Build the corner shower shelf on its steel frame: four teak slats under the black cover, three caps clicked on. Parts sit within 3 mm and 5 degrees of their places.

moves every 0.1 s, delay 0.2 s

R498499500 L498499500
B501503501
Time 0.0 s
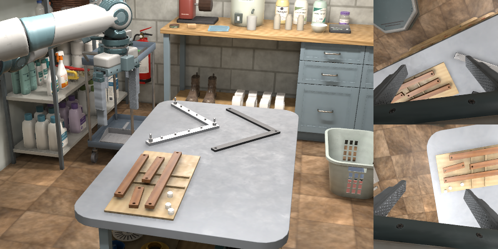C522 R457625569500600500549500587128e381571531 L440638682500600500549500587128e414590760

B503511502
B506522504
B510533505
L502501503 B513543507
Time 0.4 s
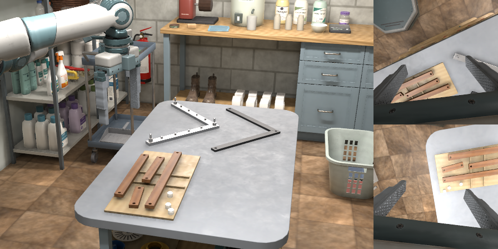C522 R458625570500600500549500587128e383571533 L441637683500600500549500587128e415590762

B514551509
R500500501 B515557510
B517560511
B517561511
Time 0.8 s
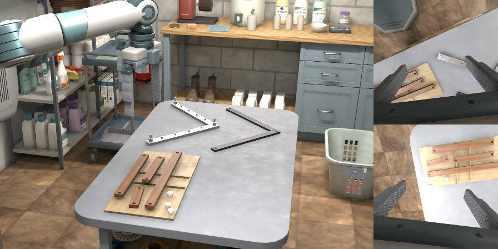C522 R475625588500600500547500588128e397571547 L455638701500600500547500588128e425590776

B517560511
B516557510
B515552509
B512545508
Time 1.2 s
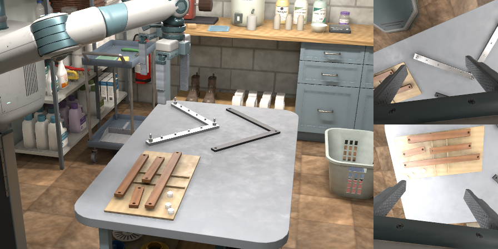C522 R494625613500600500544500590128e418571568 L471638724500600500544500590128e439590798

B510536506
B507526505
B504514503
hold
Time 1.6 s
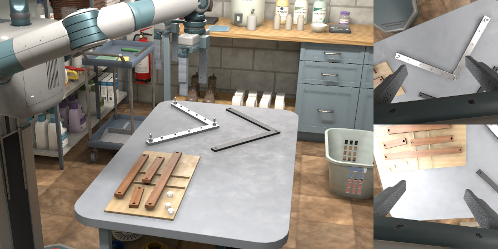C522 R508625630500600500542500591128e433570584 L482638741500600500542500591128e449590815

hold
R487499489 L498503487500505500494e508499494 B500500500
R479499481 L500511476500510500486
R467500469 L502519462500516500500
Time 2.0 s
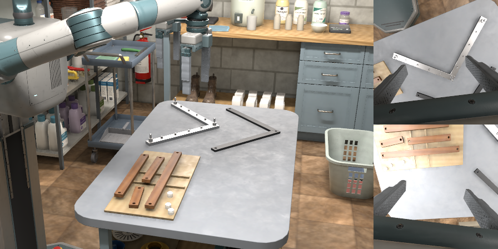C522 R508625631500600500542500591128e436570587 L483637742500600500542500591128e451590819

R458500459 L502522450500519500491
R450499450 L500523442500522500500
R447498448 L500523439499523500491
R447498449e458499447 L500524440499524499500e537474449
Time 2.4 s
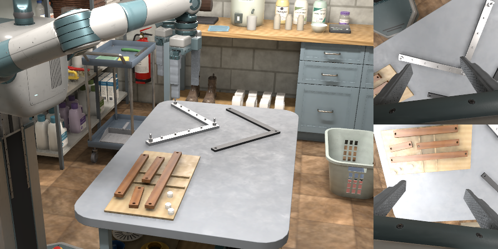C522 R499625621500600500542500591128e430570575 L484644731499600501557500582105e458584812

R448499451e456500450 L501525441499523499491e536478445
R448499452e454501453 L501525442499523499500e536482441
R448499451 L501525442499523500491e535488439
R448499450 L501524440499523500500
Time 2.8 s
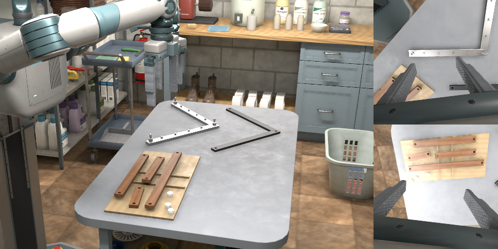C522 R482625604501600500542500591128e416569555 L485652711500600501577499564087e471575796

R448499449 L501525440499523500492
R448499450 L501524440499523500500
R448499450e446510466 L502525441499524499491
R448499451e445509470 L502525441499524499500
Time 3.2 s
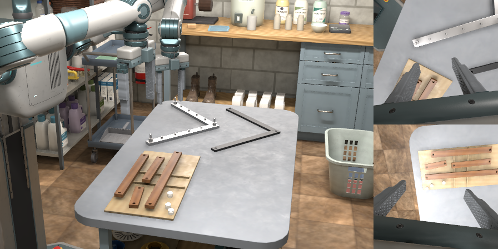C522 R466625587501600500542500591128e399571540 L486661691499600501591500541070e482571775

R448499451 L501525442499523499491
R449499451 L501524441499523500500e516511435
R449499451 L501525442499523500491
R449500451 L502526442499523500500
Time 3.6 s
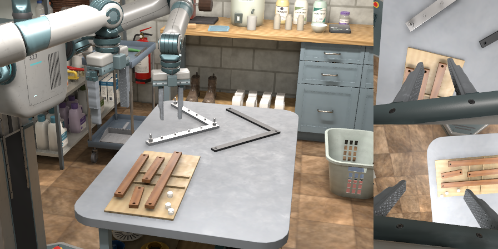C522 R449625570501600500542500591128e380574528 L487669671500600501599500515052e491574754

R449500451 L502527444499522499497
R449499452e445517488 L502527450499518499500
R450499453e446517491 L501527458499513499500
R454499458e452516494 L501524472
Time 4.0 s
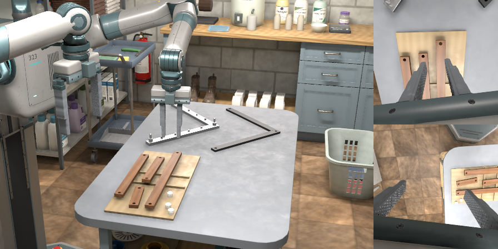C522 R433626553501600501542499591128e360580521 L489678652500600501599500489040e495579733

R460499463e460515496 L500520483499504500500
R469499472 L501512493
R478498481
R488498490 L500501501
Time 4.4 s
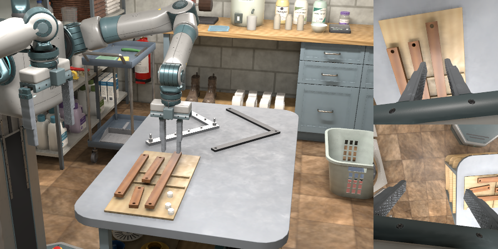C522 R418626538501600501542499591128e342586518 L489686642500600501598500480040e497586721

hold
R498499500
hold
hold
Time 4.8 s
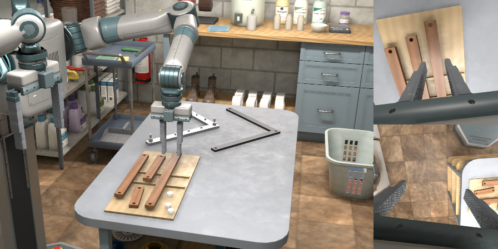C522 R414625534500600500542500591128e337588517 L489687642500600500598500480040e497587720

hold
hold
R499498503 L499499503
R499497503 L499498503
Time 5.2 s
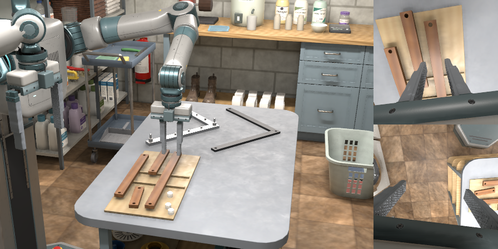C522 R414626534500600500542500591128e337588517 L489687642500600500598500480040e497587720

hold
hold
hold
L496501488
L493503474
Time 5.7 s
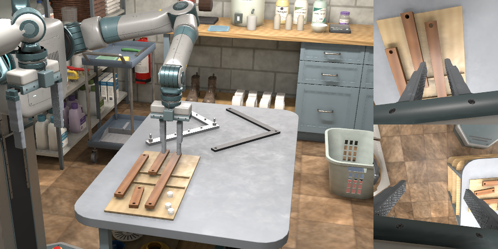C522 R414625534500600500542500591128e337588517 L489687642500600500598500480040e497587720

L489507456e493508453
L488510446
L488517448
L490523458
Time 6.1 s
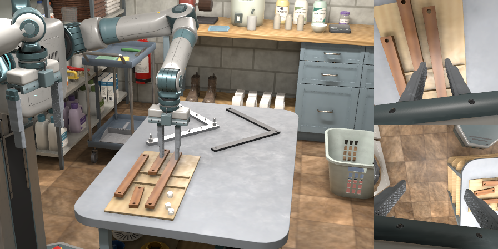C522 R414625534500600500542500591128e337588517 L487688633500600500598500480040e496588713

L494525476
R500498504 L497522490
L499514498
hold
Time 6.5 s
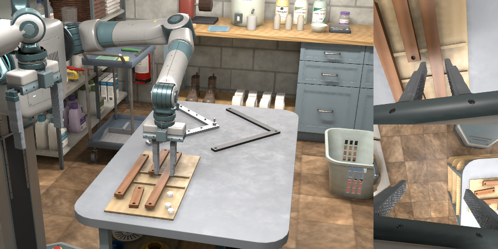C522 R414625534500600500542500591128e337588517 L484696619500600501598501480040e493594698

hold
hold
L500499501500500499460
hold
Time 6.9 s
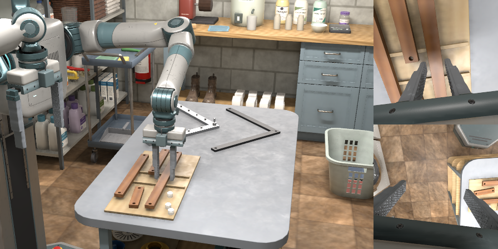C522 R414625534500600500542500591128e337588517 L484699619500600500598500480040e493597696

L500499502
hold
L499497502
L499486502e499492501
L499472504e499483505
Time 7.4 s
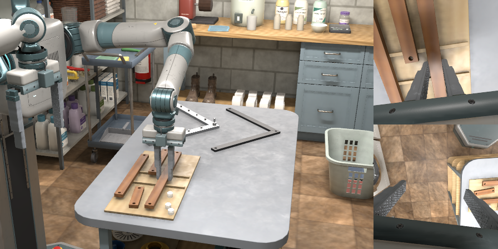C522 R414625534500600500542500591128e337588517 L484699619501600500598499480027e493597696

L500460516e501473517
L500455531e504469532
L501463549e508474547
L501475561500499501500e509480556
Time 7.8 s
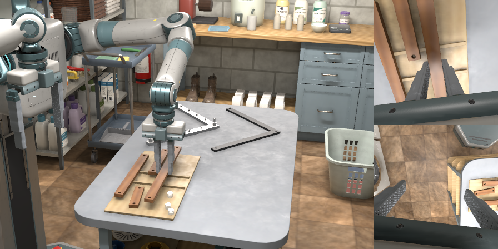C522 R414625534500600500542500591128e337588517 L484692620501600500598499480027e493592698

L501487568e509488562
L501494570e506491562
L501498570e504495563
L501499570e501497564
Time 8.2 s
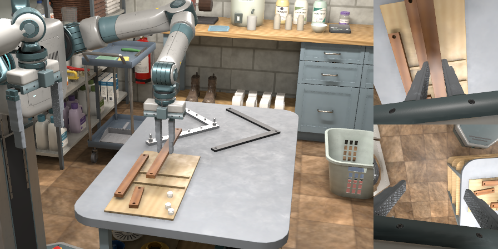C522 R414625535500600500542500591128e337588517 L485682637501600500598499480027e496583716

L500500571e498498565
L500499571
L500499571
L501499571
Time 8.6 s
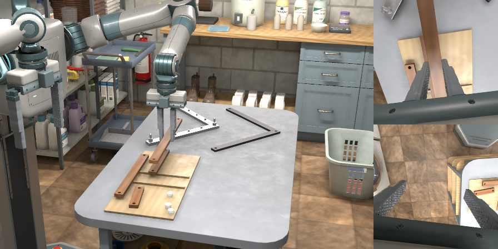C522 R414625534500600500542500591128e337588517 L485682660501600500598499480027e496581739

L501499571
L501499571e478507571
L500499570e474515574
L501499570e469524576
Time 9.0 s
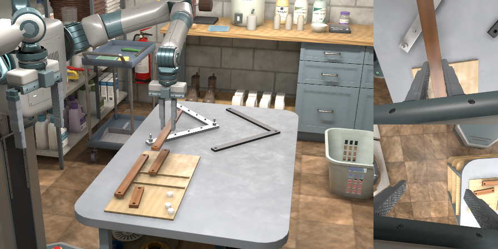C522 R414625534500600500542500591128e337588517 L485682684500600500598499480027e491583763

L501500570
L501500570
L501500570
L500501569e450534563
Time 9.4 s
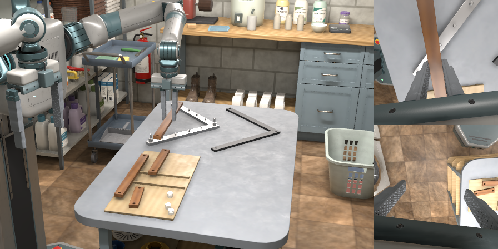C522 R414625534500600500542500591128e337589517 L485682707500600500598500480027e481590789

L500506568
L501513565
L501523553
L500531538
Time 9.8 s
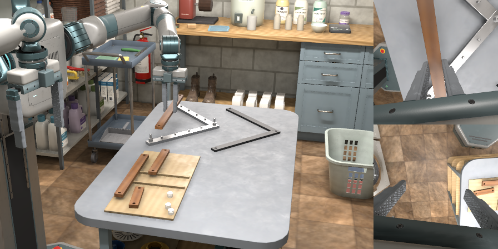C522 R414625535500600500542500591128e337588517 L485682730500600499598500480027e463601811

L499531521
L500525509
L500514503
hold
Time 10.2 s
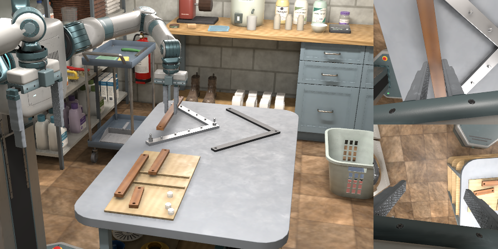C522 R414625535500600500542500591128e337588517 L485691744500600500598500480027e451609821

L499501500
hold
hold
hold
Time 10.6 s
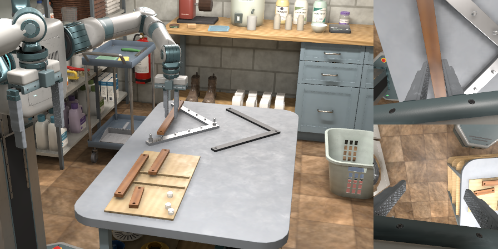C522 R414625535500600500542500591128e337588517 L485695745500600500598500480027e451609821

hold
hold
L499499499
hold
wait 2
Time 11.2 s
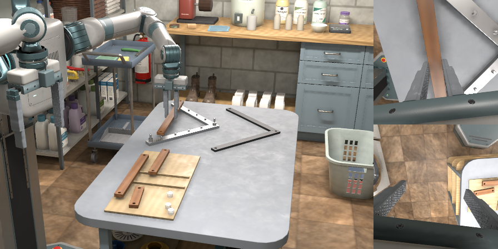C522 R414625535500600500542500591128e337588517 L485695745500600500598500480027e451609821

hold
L500499501
L501501501
L502503501
L501506501
L500506501
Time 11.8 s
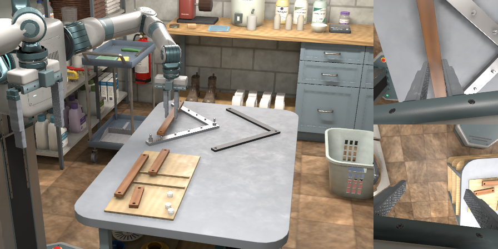C522 R414625535500600500542500591128e337588517 L485695745500600500598500480027e452609821

L500506500
L500506500
L499505500
L499504500
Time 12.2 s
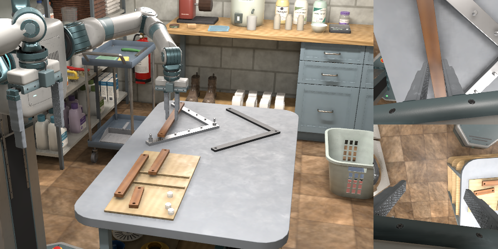C522 R414625535500600500542500591128e337588517 L486698745500600500598500480028e452609820

hold
hold
hold
L499499501500500500510
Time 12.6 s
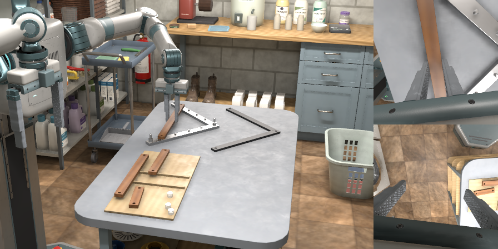C522 R414625535500600500542500591128e337588517 L486699745500600500598500480027e453610820

L499499501500500500506
hold
hold
L499498500
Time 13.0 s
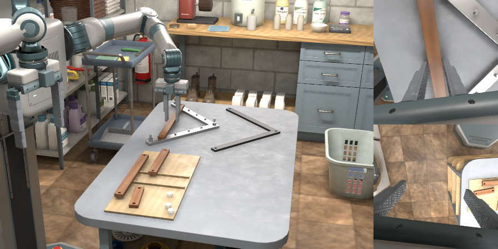C522 R414625535500600500542500591128e337588517 L486699745500600500598500480033e453610820

L499487500
L498473498
L496460487
L492454473
L488461456
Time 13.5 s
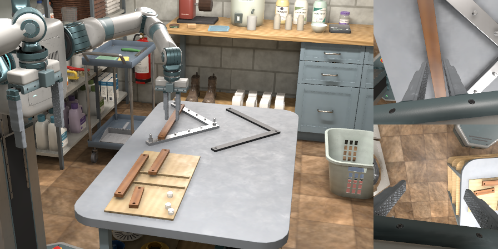C522 R414625535500600500542500591128e337588517 L486696745500600500598500481033e452609820

L485473443500500500503
L483486435
L481494432e556475439
L481498432
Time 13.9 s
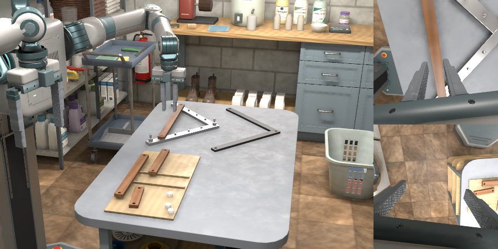C522 R414625535500600500542500591128e337588517 L483683733501600500598499481036e461604814

L481499432
L481499432
L481499432
L481500431e535489419
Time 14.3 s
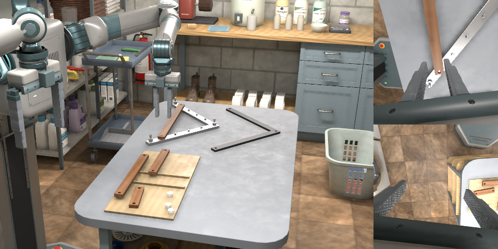C522 R414625535500600500542500591128e337588517 L478682710501600501598499481036e480596792

L481500432499500500503e529491419
L482499432e523492419
L481499432e517495419
L482499432e511496419
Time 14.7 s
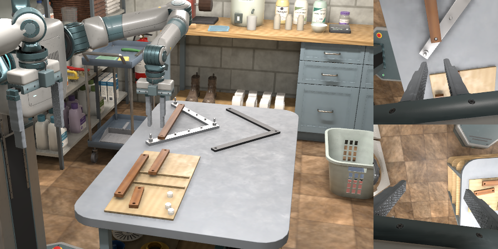C522 R414625534500600500542500591128e337588517 L473682687500600501598500481039e493592766

L482500432
L482501432
L482502434499501500500
L483506440
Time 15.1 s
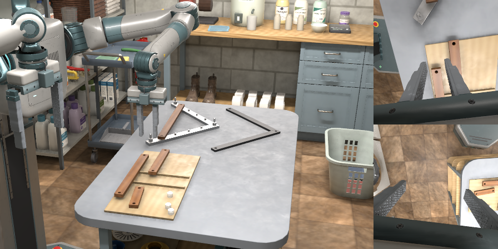C522 R414625534500600500542500591128e337588517 L467682664501600501598500481039e498590738

L486510448e494509444
L490514463e495511460
L494516478e497511475
L497512491
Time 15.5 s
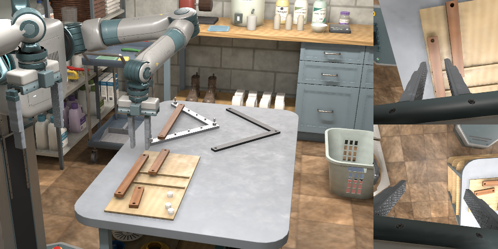C522 R414625534500600500542500591128e337588517 L462684643500600501598500480039e497592715

hold
hold
hold
hold
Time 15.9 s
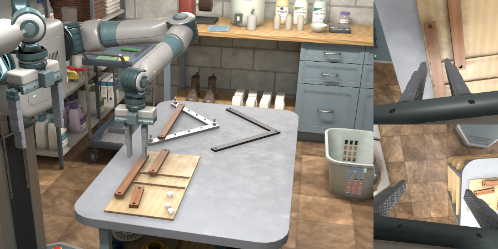C522 R414625534500600500542500591128e337588517 L461688637500600501598500480039e497595709

hold
hold
L500500502
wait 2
L500499502
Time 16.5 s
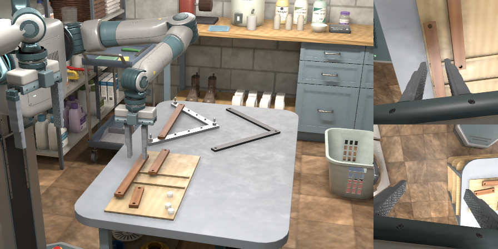C522 R414625534500600500542500591128e337588517 L461688637501600500598500480039e497595709

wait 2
L496501488
L493505475
L490514465
L491522465
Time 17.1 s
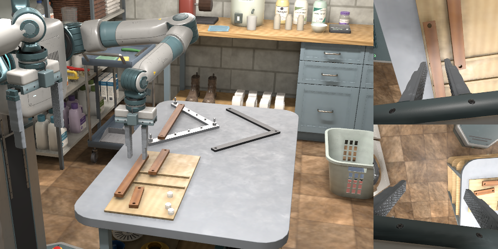C522 R414625535500600500542500591128e337588517 L461689635500600500598500480039e497595709

L494525476
L497523488
L499514498
L499507501
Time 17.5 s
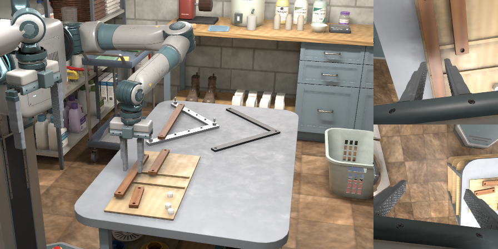C522 R414625534500600500542500591128e337588517 L458696624500600501598500480039e494601697

hold
hold
hold
hold
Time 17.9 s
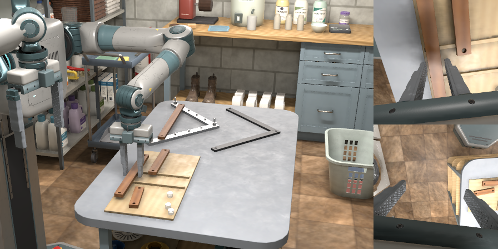C522 R414625535500600500542500591128e337588517 L458699624501600500598500480039e494604696

L500499502500500500461
hold
hold
hold
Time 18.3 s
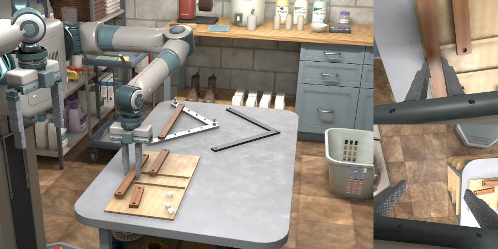C522 R414625534500600500542500591128e337588517 L458699624501600500598500480027e494604696

L499492501
L499479502e500484503
L502466509
L507457522
L512460538
